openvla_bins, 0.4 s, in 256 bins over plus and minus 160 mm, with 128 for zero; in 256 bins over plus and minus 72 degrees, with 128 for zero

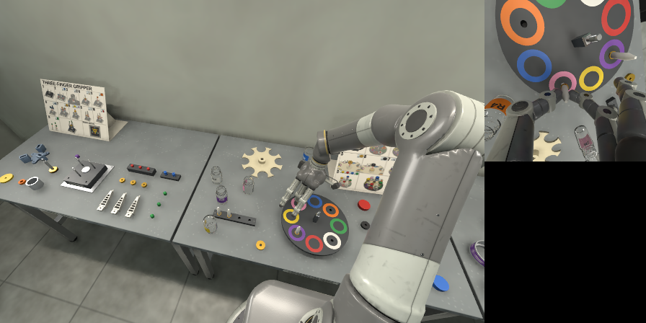R 250 146 890, -15 76 63, -70 37 -62, 7, tips 0 -16 175, 30 97 176, 0 14 177, -30 97 176. Base. Camera 855, 0 -66 -75

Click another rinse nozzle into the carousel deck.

128 133 134 128 128 128 0 128 128 128 128 128 128 128 128 128 128 128 128 128 128 128
